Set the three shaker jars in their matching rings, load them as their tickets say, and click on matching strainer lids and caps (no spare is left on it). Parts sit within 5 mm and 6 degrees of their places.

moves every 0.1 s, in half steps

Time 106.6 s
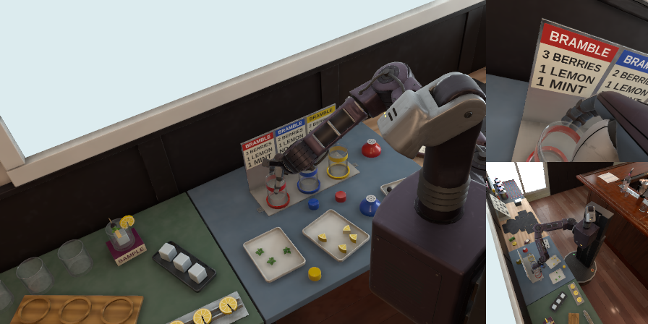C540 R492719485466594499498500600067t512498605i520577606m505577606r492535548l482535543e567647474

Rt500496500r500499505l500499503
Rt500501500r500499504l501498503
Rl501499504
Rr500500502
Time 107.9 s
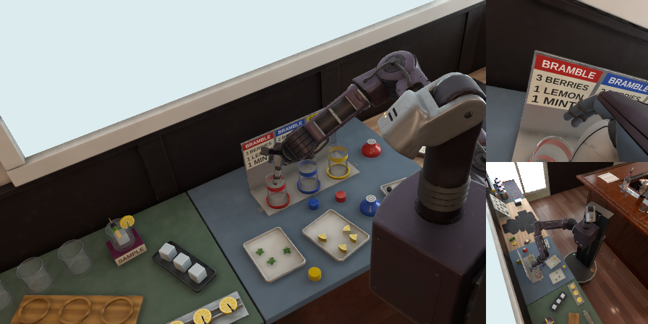C540 R492709485466594499498500600072t513497605i520582606m505582605r492534555l482532550e569641474

hold
hold
hold
R505500484
R514500469
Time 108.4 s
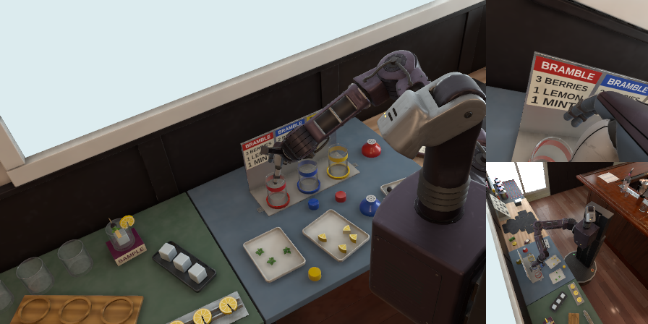C540 R492708485466594499498500600072t513497605i520582606m505582605r492534555l482532550e569640474

R523498454
R527498446
R525498448e500484498
R520500459e492476494
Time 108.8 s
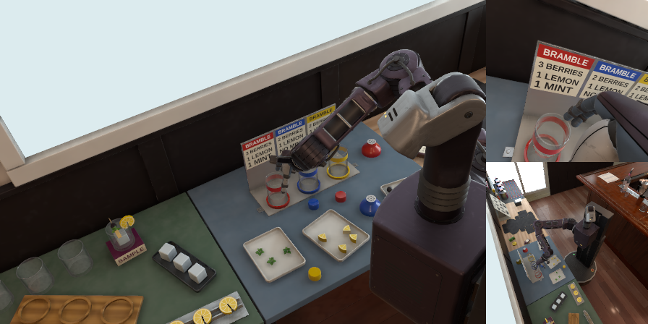C540 R497708475465594499498500600072t513497605i520582606m505582605r492534555l482532550e570639474

R511500475e494482496
hold
hold
hold
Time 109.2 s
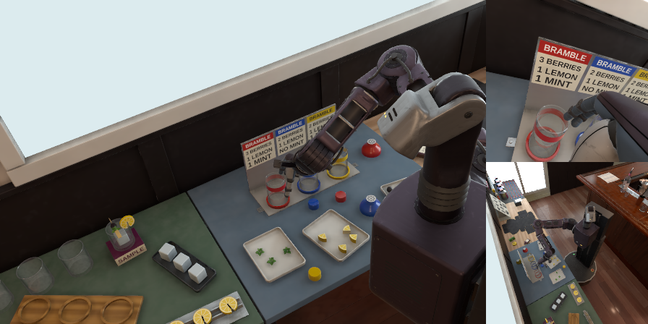C540 R499709471466594499498500600072t513497605i520582606m505582605r492534555l482532550e569637473

hold
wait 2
R498500496
hold
hold
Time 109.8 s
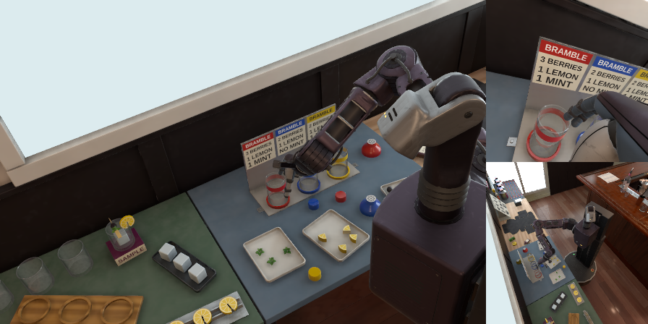C540 R499709471466594499498500600072t513497605i520582606m505582605r492534555l482532550e569637473

hold
B499499500
B495493500
B488482500
B480470500
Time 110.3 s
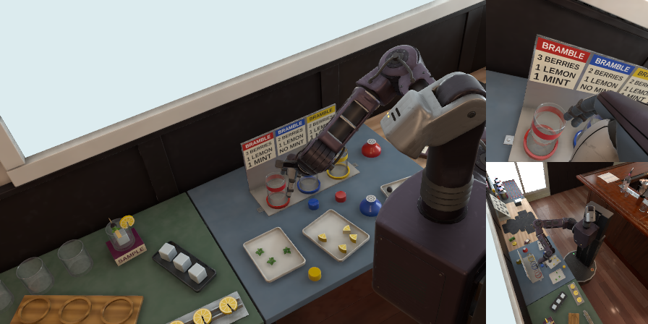C540 R502709471466594499498500600072t513497605i520582606m505582605r492534555l482532550e573637474

B473460500
B469454500
R502498500 B467451501
B468452501
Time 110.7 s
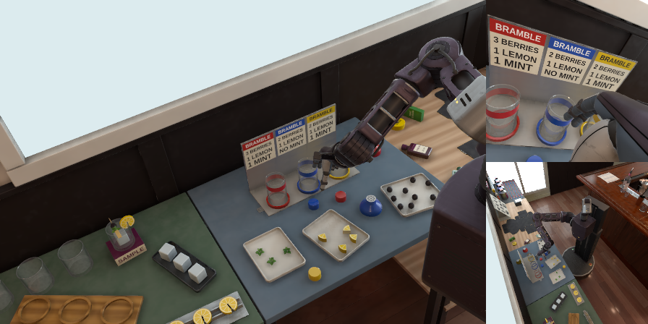C540 R525709475466594499498500600072t513497605i520582606m505582605r492534555l482532550e595637477

B470456500
B476464500
B484476500
B492488500
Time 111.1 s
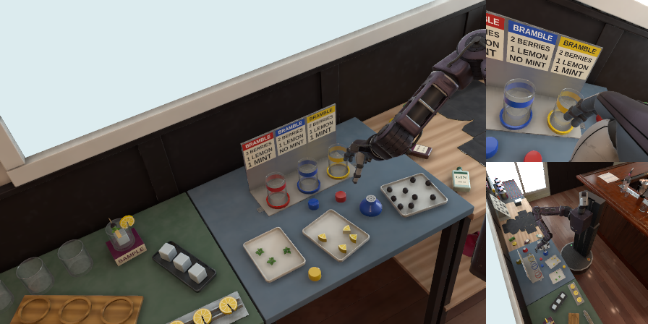C540 R544708477465594499497500600072t513497605i520582606m505582605r492534555l482532550e613637479

hold
hold
hold
hold
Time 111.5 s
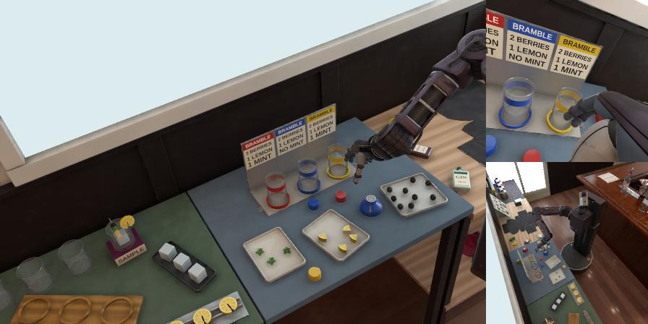C540 R544709477466594499497500600072t513497605i520582606m505582605r492534555l482532550e614637479

hold
hold
hold
R520494499500500498500t500507500i500493500m500492500
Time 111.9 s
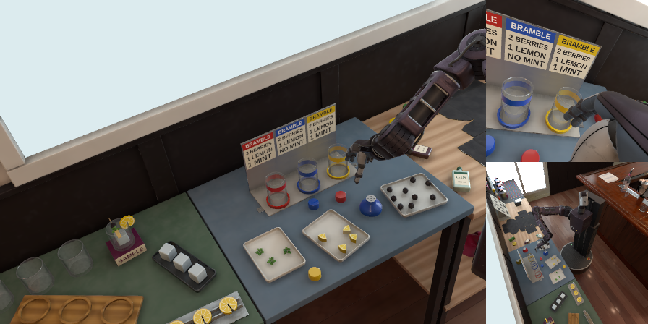C540 R545709477466594499498500600072t513497605i520582606m505582605r492534555l482532550e614637479

R544490501502496496500t500511500i500489500m500488500
R572496506503490486500t500510500i500490500m500488500
R591510507504484474500t500509500i500490500m500488500
R599526506504480468500t500510500i500489500m500488500
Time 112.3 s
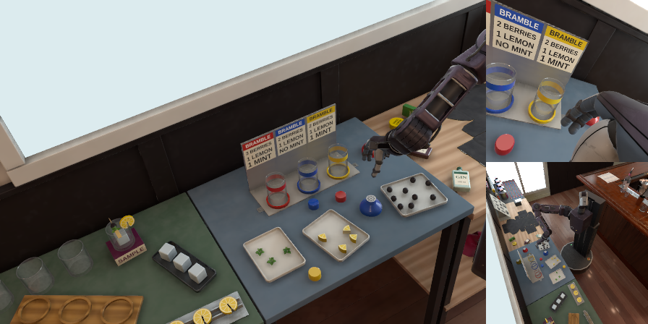C540 R559709478475597499491499600048t513508605i520570606m505568606r492534555l482532550e626635480

R599540506504480468500t500509500i500489500m500495500
R586556505504480468500t500509500i500494500m500495500e544514501
R570568504504484472500t500504500i500496500e518520503
R544566501503490482500t500501499m500498499
